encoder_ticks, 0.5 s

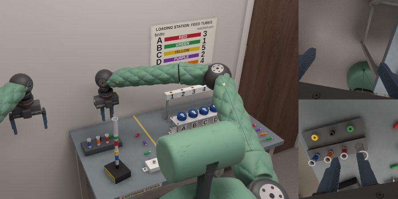R joints 114 16 -108 84 -66 82 -121, 826 77 165, -1 0 -100, 6 -100 0, 30. L joints 115 61 -99 100 104 -100 39, 752 424 234, 0 0 -100, 0 -100 0, 110. Torso joints 463. Camera -425 349 1008, 80 -31 -50, -36 -93 1
3342,2225,820,3004,1296,2981,676,30,3359,2746,917,3185,3228,907,2490,110,463

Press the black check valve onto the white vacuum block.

3316,2168,820,2935,1289,2973,668,30,3359,2746,917,3186,3228,908,2491,110,464
